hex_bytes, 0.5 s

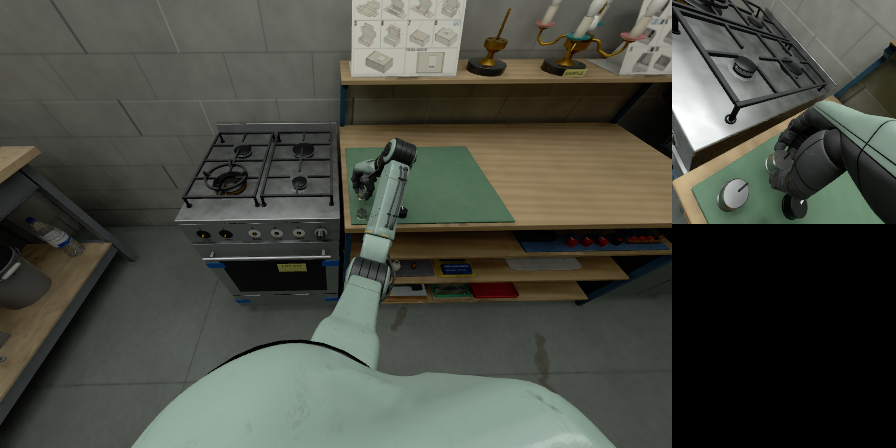R 100 602 655, 1 100 0, -44 0 90, 26, tips 19 33 148, 31 78 150, 8 77 149, -13 50 68. Base. Head -29 50. Camera 1531, 0 77 64, 100 0 0

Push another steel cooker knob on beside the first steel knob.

8768167D850F68C954E868018297F57FC7F37F1800800800800811803800800800800800
